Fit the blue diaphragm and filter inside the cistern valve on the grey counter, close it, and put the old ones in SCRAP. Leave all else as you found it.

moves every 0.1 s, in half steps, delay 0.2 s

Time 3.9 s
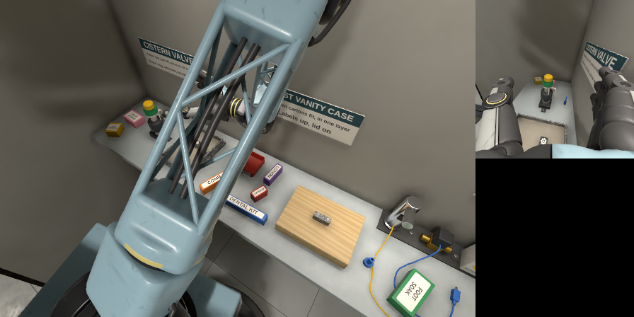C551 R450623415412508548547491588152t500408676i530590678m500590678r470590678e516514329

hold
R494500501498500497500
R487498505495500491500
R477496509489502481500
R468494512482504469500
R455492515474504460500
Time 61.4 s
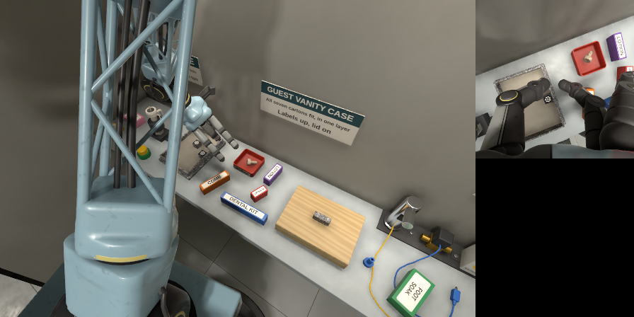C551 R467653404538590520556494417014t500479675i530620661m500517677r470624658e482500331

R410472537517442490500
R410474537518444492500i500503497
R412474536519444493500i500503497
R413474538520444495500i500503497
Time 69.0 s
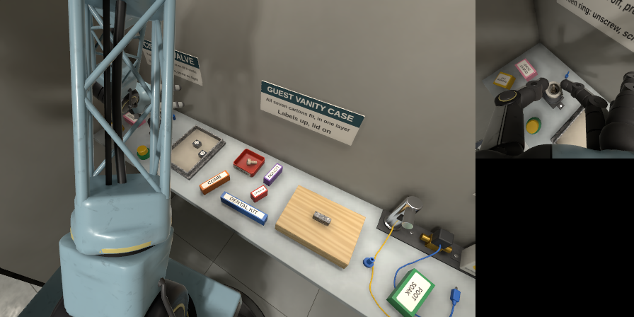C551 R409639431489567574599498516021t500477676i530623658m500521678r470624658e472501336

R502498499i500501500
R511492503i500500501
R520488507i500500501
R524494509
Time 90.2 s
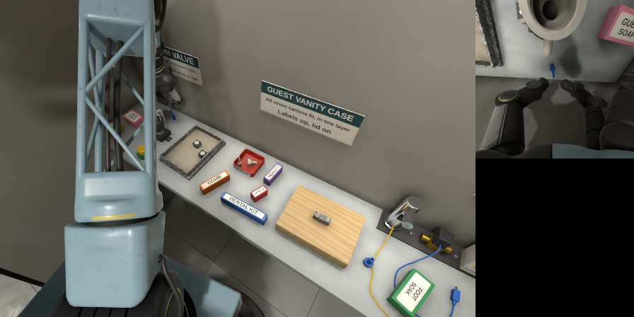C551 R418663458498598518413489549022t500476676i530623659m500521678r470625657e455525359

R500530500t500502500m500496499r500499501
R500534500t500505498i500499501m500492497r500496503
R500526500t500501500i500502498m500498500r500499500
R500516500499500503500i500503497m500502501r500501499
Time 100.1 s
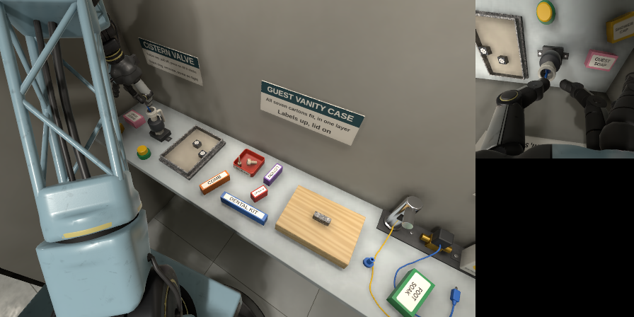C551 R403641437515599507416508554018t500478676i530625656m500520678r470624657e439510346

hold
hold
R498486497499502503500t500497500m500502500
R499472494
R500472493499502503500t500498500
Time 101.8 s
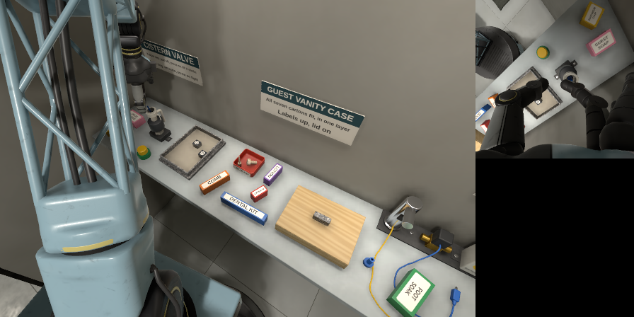C551 R409634421482598495482502598022t500476676i530625656m500522678r470624657e453500337

R508502482505556525500
R506500490509556523500
R502500499511556522500
R498502504512554521500
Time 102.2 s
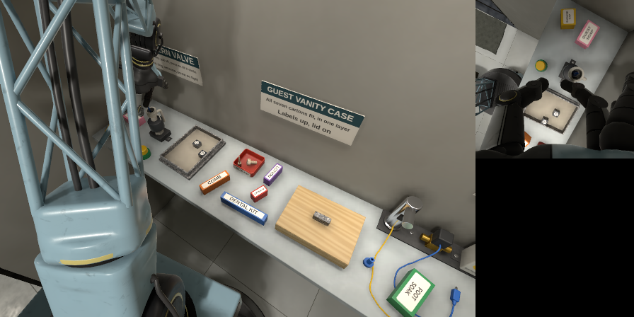C551 R410634418465593509525500597022t500476676i530625656m500522678r470624657e460495329

R498502508514554520500
R499502510516554516500
R498504513518554515500
R499506517519552512500
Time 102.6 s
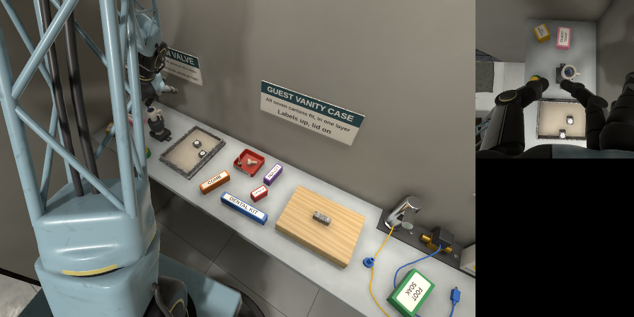C551 R410634420461586533563499578022t500476676i530625656m500522678r470625657e466491323

R500506523519550509500e555524526
R492506526521550508500e522526533
R485508530523552507500e493528544
R486508527520546507500e476528547
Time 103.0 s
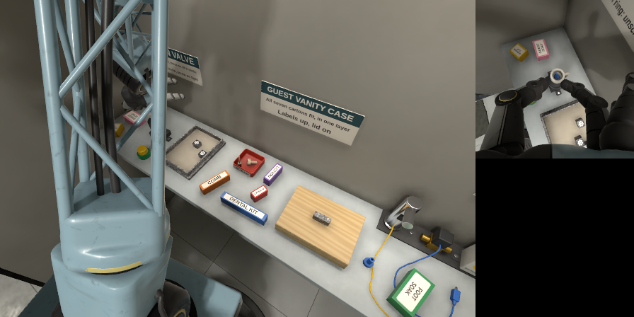C551 R410635424472577558588496547022t500476676i530625656m500522678r470625657e475493324

R486508524516536504500e472526542
R491510517512522500500
R494512510506512499500
R497508506
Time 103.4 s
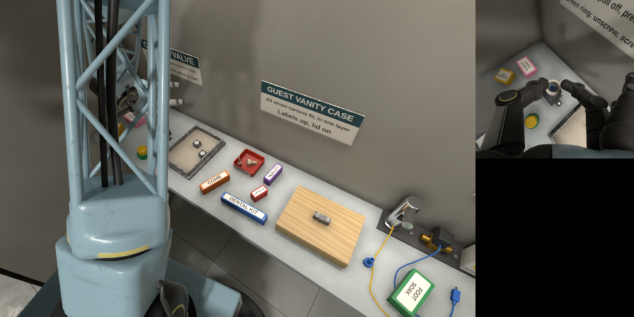C551 R409637430490568573598495517022t500476676i530625656m500522678r470625657e472499333

hold
hold
hold
R507496500t500501500m500499501
R516492500t500504499i500498502m500496499r500499501
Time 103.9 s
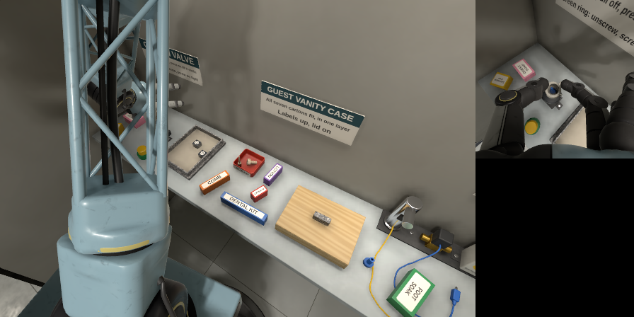C551 R408638431493566574599495514022t500476676i530625656m500522678r470625657e470501336

R522498501t500501500i500499501m500499500r500501500
R520506502
R513508502
hold
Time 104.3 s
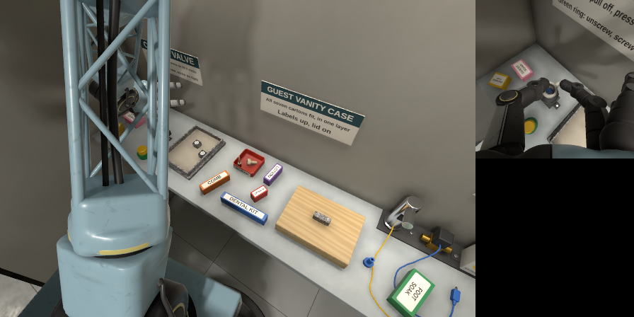C551 R411638431493566575599494514018t500478676i530624657m500519677r470625657e472500335

hold
hold
hold
R502504499
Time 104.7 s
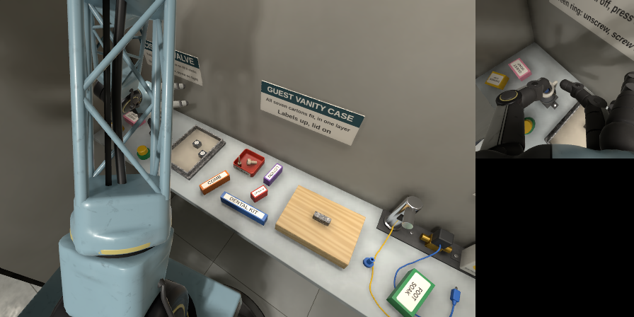C551 R412639431493566574599494514019t500478676i530624657m500520678r470623658e473501336

R503508501
R501510502
R500508500
R503508501
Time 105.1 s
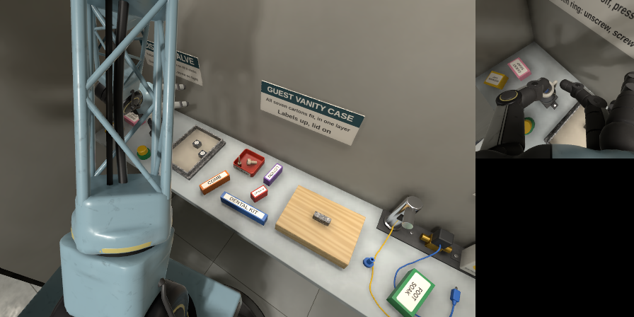C551 R413640431493566574599494514019t500478676i530624657m500520678r470623658e473501336

R504506502
R505506504
R505506504t500499500
R502508503
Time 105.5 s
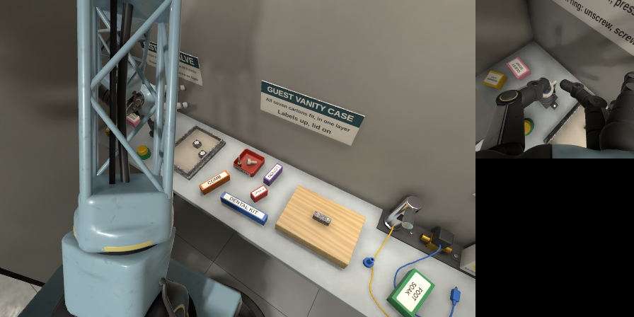C551 R413641432493566575599495514019t500478676i530624657m500520678r470623658e474503338

R501510502
R501510502
R502512499t500498501
R502516499t500497501
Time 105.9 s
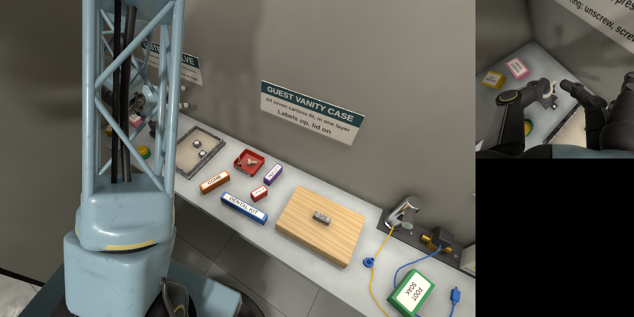C551 R413642432493566575599495514018t500479675i530624657m500520678r470623658e474504339

R501500502
Rt500496502
hold
Rt500497501
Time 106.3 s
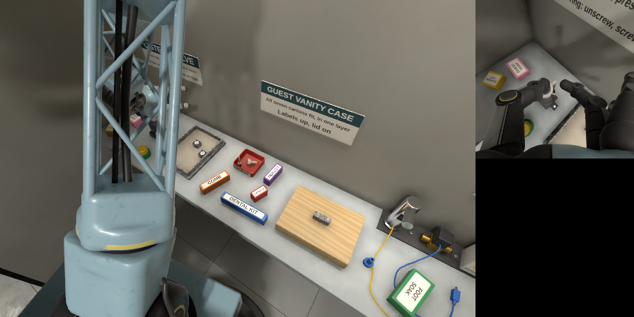C551 R414642433493566575599495514019t500478675i530624657m500520678r470623658e475504339

R500502500t500497501
Rt500497501
R502498499
R503486498
R513476495500504500500t500494501m500503500
R537474485500510500500t500496500m500504500
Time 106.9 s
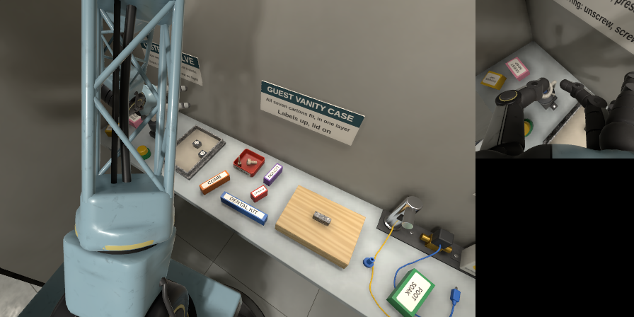C551 R414642432493566574599495514020t500477676i530624657m500520678r470623658e474503338

R564482474500516500500t500498499
R585494466499522498500
R594502463499528498500
R596508462499532498500
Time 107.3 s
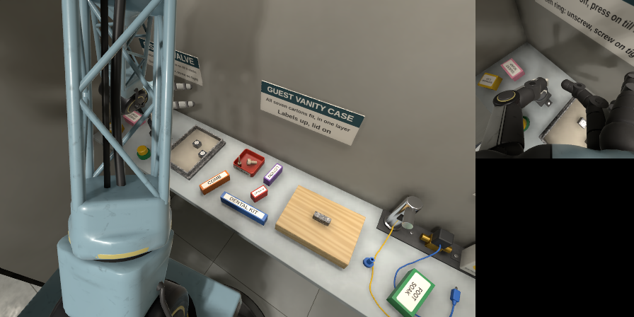C551 R421637429498566575600495507027t500473676i530624657m500523678r470623658e475498332

R595510460497534499500
R596512457497534499500
R596514457499534498500
R595514456499534498500
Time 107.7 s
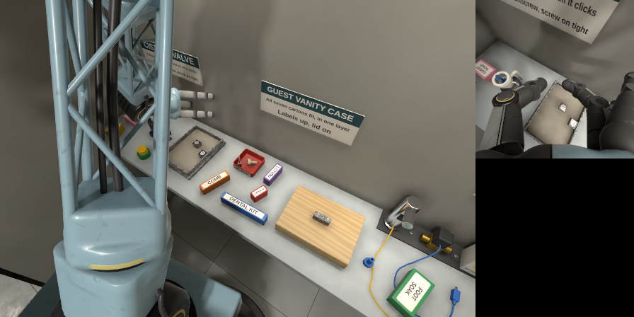C551 R442638421514567573599495485028t500473676i530624657m500524678r470623658e477494326

R594514454498534501500e517498493
R593514452498534501500e519500493
R593516452497534499500e516502495
R590516449497534499500
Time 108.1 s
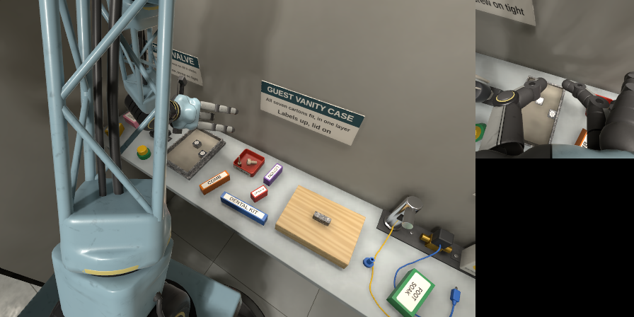C551 R463641411532568567592495462028t500473676i530624657m500524678r470623658e480493323

R589514447499534498500
R588514445499536498500
R586516445497534499500
R585516443497534499500
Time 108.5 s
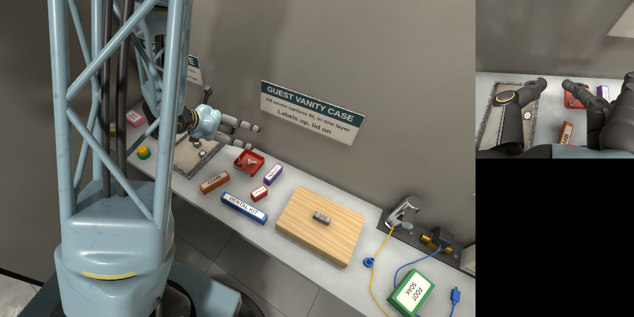C551 R484644400547568556580495440028t500473676i530624657m500524678r470623658e483493321

R584514438498534501500
R583514437498534501500
R582514435497534499500e528506493
R580514434497534499500e529506494
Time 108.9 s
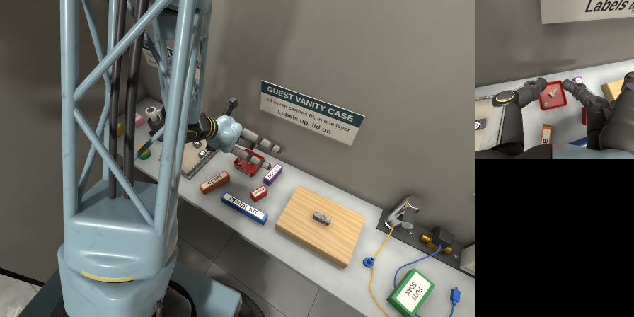C551 R503647387559569542562494422028t500473676i530624657m500524678r470623658e487493320

R579514433500534500500e528506493
R578512431500534500500e527504491
R577512429498534501500e529504490
R574512428498534501500e529504490
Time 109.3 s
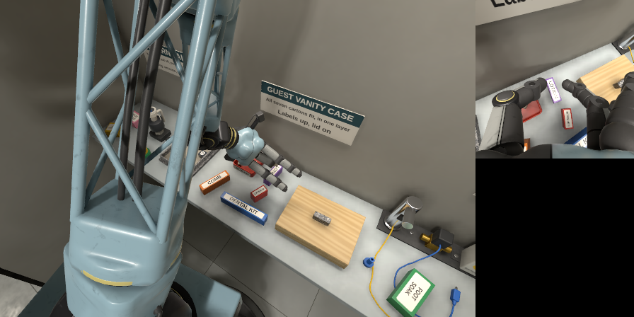C551 R520650372567569526541494409028t500473676i530624657m500524678r470623658e494494318

R573512427497534499500e531506489
R572512425497532499500
R572512422498534501500
R571512423500534500500
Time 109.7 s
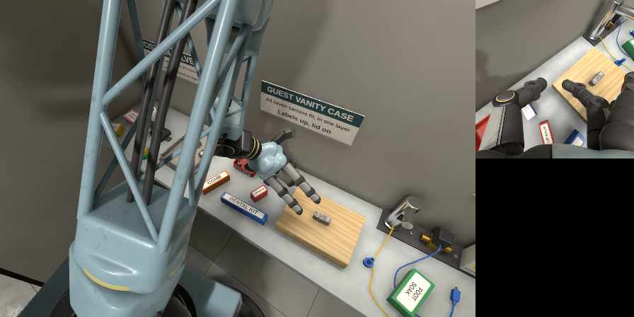C551 R537653356571570508517494402028t500473676i530624657m500524678r470623658e500495315

R568512423500534500500
R567514421498532501500
R569514420498532501500
R569514420500534500500
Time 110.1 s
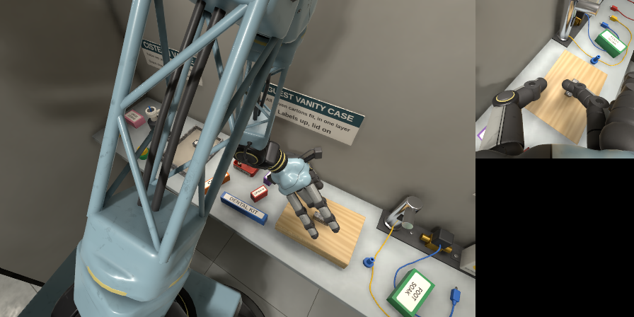C551 R553656339570570490492494401028t500473676i530624657m500524678r470623658e507496311

R567516421500534500500e546514475
R566520419499534503500
R565524422499532503500
R561526427500528500500
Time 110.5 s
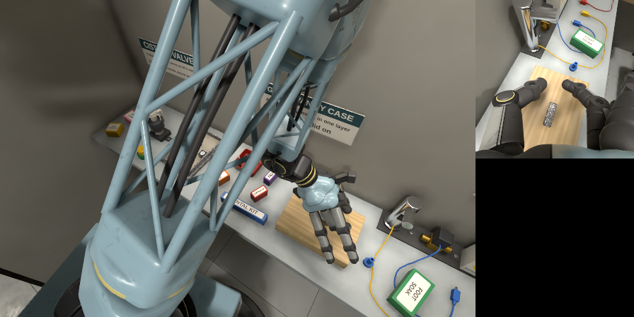C551 R567659321565571472467493406028t500473676i530624657m500524678r470623658e516499307

R551530437500524500500
R535532456500516500500
R518528475500510500500
R507514491
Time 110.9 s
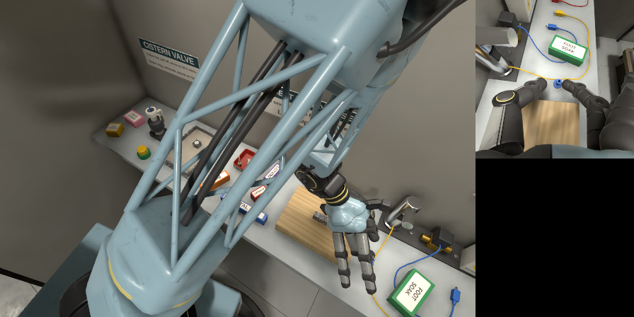C551 R580665305556572459448493415028t500473676i530624657m500524678r470623658e526504303

hold
hold
hold
hold
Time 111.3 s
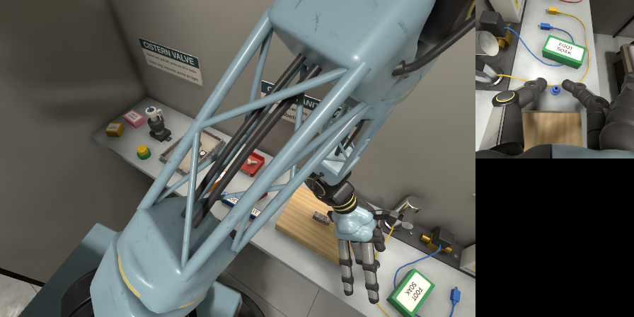C551 R583669301555572457444493417028t500473676i530624657m500524678r470623658e530507304

R494514497
R490528494
R494534497
R497530499
R498518501
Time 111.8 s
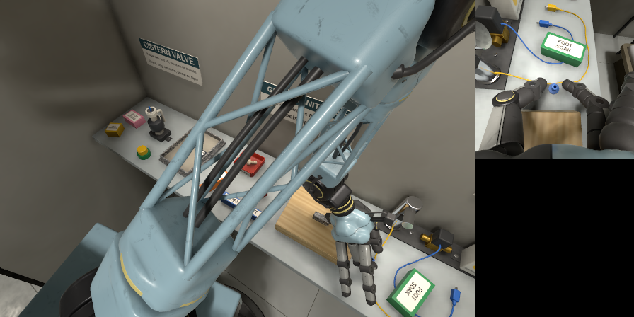C551 R582672301555572457444493417028t500473676i530624657m500524678r470623658e531510305

hold
hold
hold
R501500497t500501500m500499500
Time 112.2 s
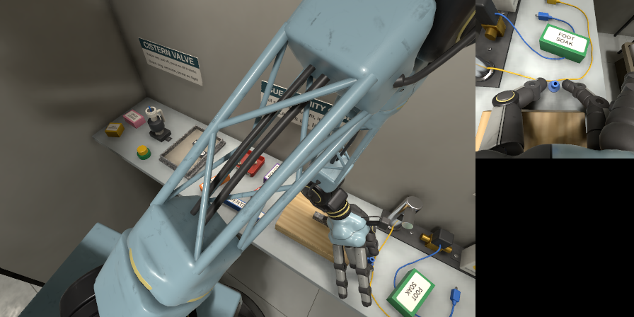C551 R581676301555572457444493417028t500473676i530624657m500524678r470623658e534513308

Rt500505500m500496500
Rt500508500m500492500
R499500498m500494500
Rt500503499i500499501m500496499r500500499
Rt500500501i500501499m500499500r500501499
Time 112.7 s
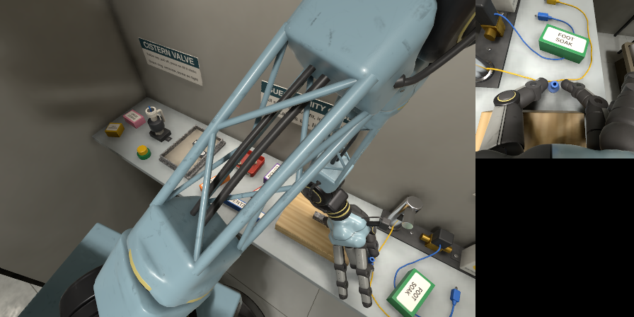C551 R581676300555572457444493417021t500476676i530624657m500521678r470623658e534513307

Rt500503500m500497500r500502498
Rt500504501i500501499m500497501
Rt500502500m500499500
Rt500505498i500496503m500493497r500501499
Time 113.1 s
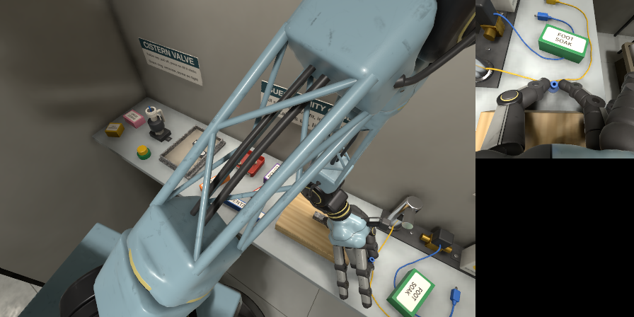C551 R581676300555572457444493417014t500480676i530624657m500517678r470621660e534513307

Rt500507497i500493506m500488495r500497502
Rt500508497i500493506m500487495r500493505
R500496500i500492506r500492506
R500482500i500492506m500489496r500495503
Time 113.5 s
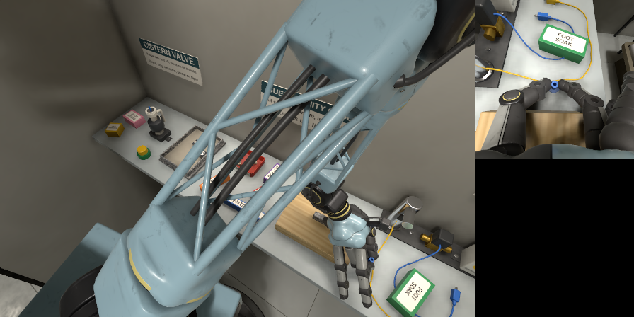C551 R581676300555572457444493417008t500483675i530621659m500514677r470619662e534513307

R498462501i500492506r500499501
R489438509i500492505r500501499e460450472
R478420518500498500500i500492505r500502498
R457420530500494500500i500492505
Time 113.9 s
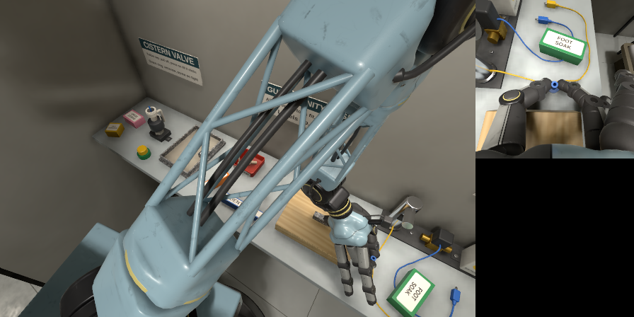C551 R581672300555572457444493417007t500483675i530612667m500514677r470606671e531510306

R440430545499492498500i500492505r500503498
R429444553499490498500i500492504
R424458559500488500500
R419468560500486500500
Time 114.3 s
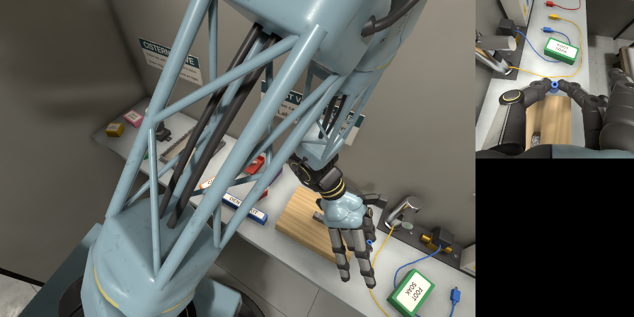C551 R572656307557572459447493415007t500483675i530603673m500514677r470603673e517496301

R417476563500482500500i500497501
R414484563498480501500e459488513
R416486562498478501500e464490514
R416488562500476500500
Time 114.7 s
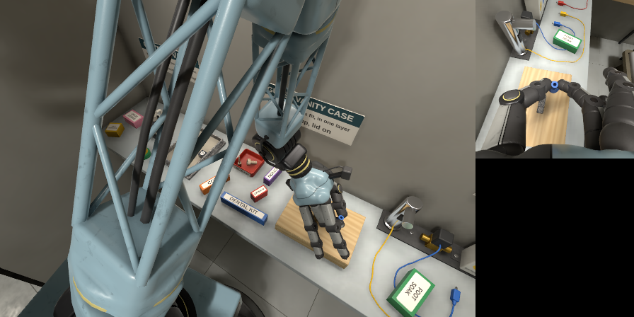C551 R555648320561571466457494410007t500483675i530597675m500514677r470605672e504490302

R415490564501476502500
R415490564500476500500
R416488562500476500500
R416488562501474502500
